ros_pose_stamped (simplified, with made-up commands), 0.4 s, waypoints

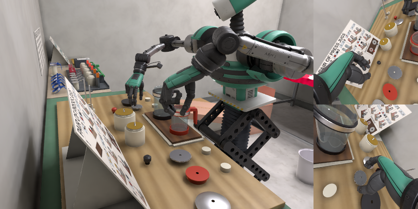R 456 -198 70, 0 0 -100, 71 70 0, 69, tips 15 5 124, 24 88 126, 7 89 125, -10 40 66, -21 39 60. L 512 322 225, 0 0 -100, -77 64 0, 12, tips 15 -33 124, 24 -60 125, 6 -61 125, -10 -41 66, -22 -39 59. Base. Camera 799 831 466, -38 -85 -36, -92 40 1
right_pose: {position: {x: 0.4559, y: -0.1977, z: 0.0703}, orientation: {x: -0.384, y: -0.923, z: 0.001, w: 0.001}}
right_gripper: {position: 0.0687}
right_thumb: {thumb_x: 0.0151, thumb_y: 0.0049, thumb_z: 0.1241}
right_index: {index_x: 0.0235, index_y: 0.0881, index_z: 0.1257}
right_middle: {middle_x: 0.0068, middle_y: 0.0891, middle_z: 0.1252}
right_ring: {ring_x: -0.0098, ring_y: 0.0400, ring_z: 0.0663}
right_little: {little_x: -0.0210, little_y: 0.0387, little_z: 0.0599}
left_pose: {position: {x: 0.5122, y: 0.3222, z: 0.2251}, orientation: {x: -0.422, y: 0.906, z: -0.001, w: 0.001}}
left_gripper: {position: 0.0123}
left_thumb: {thumb_x: 0.0150, thumb_y: -0.0332, thumb_z: 0.1243}
left_index: {index_x: 0.0237, index_y: -0.0604, index_z: 0.1253}
left_middle: {middle_x: 0.0060, middle_y: -0.0607, middle_z: 0.1252}
left_ring: {ring_x: -0.0097, ring_y: -0.0406, ring_z: 0.0655}
left_little: {little_x: -0.0216, little_y: -0.0388, little_z: 0.0593}
base: {forward: 0.0000, left: 0.0000, turn_left: 0.000}

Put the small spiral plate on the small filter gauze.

right_pose: {position: {x: 0.4560, y: -0.1984, z: 0.0401}, orientation: {x: -0.384, y: -0.923, z: 0.001, w: 0.001}}
right_thumb: {thumb_x: 0.0151, thumb_y: 0.0050, thumb_z: 0.1242}
right_index: {index_x: 0.0235, index_y: 0.0883, index_z: 0.1257}
right_middle: {middle_x: 0.0067, middle_y: 0.0893, middle_z: 0.1252}
right_ring: {ring_x: -0.0099, ring_y: 0.0400, ring_z: 0.0662}
right_little: {little_x: -0.0208, little_y: 0.0386, little_z: 0.0600}
left_pose: {position: {x: 0.5122, y: 0.3217, z: 0.2253}, orientation: {x: -0.421, y: 0.907, z: 0.000, w: 0.001}}
left_gripper: {position: 0.0128}
left_thumb: {thumb_x: 0.0150, thumb_y: -0.0333, thumb_z: 0.1243}
left_ring: {ring_x: -0.0098, ring_y: -0.0408, ring_z: 0.0650}
left_little: {little_x: -0.0214, little_y: -0.0388, little_z: 0.0593}
base: {forward: 0.0000, left: 0.0001, turn_left: 0.000}
